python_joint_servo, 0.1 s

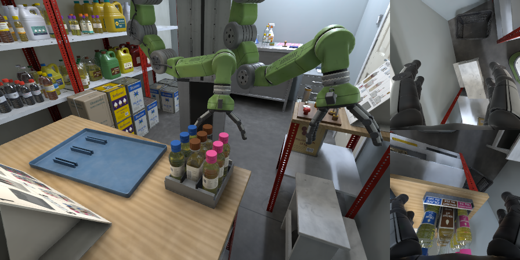R joints -62 -21 60 64 21 -113 6, 341 142 86, 33 1 -94, -3 100 0, 126, tips 19 -91 135, 18 91 136, -18 91 136, -18 -91 135. L joints 40 -11 35 101 137 125 155, 421 484 173, 33 27 -91, -45 -80 -40, 126, tips 18 74 147, 18 -74 147, -18 -74 147, -18 74 147. Torso joints 812. Base. Camera 942 193 472, -83 -19 -52, -22 98 -1
right.servo_j([-1.083, -0.366, 1.048, 1.108, 0.359, -1.972, 0.096])
right.gripper.move(0.126)
right.move_thumb(0.019, -0.091, 0.135)
right.move_index(0.018, 0.091, 0.136)
right.move_middle(-0.018, 0.091, 0.136)
right.move_ring(-0.018, -0.091, 0.135)
left.servo_j([0.702, -0.198, 0.617, 1.769, 2.383, 2.179, 2.705])
left.gripper.move(0.126)
left.move_thumb(0.018, 0.074, 0.147)
left.move_index(0.018, -0.074, 0.147)
left.move_middle(-0.018, -0.074, 0.147)
left.move_ring(-0.018, 0.074, 0.147)
torso.move(0.812)
base.move(0.000, 0.000, 0.000)

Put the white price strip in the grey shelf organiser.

right.servo_j([-1.084, -0.401, 1.092, 1.146, 0.436, -2.023, -0.033])
right.move_middle(-0.018, 0.091, 0.135)
left.servo_j([0.702, -0.197, 0.617, 1.768, 2.384, 2.178, 2.705])
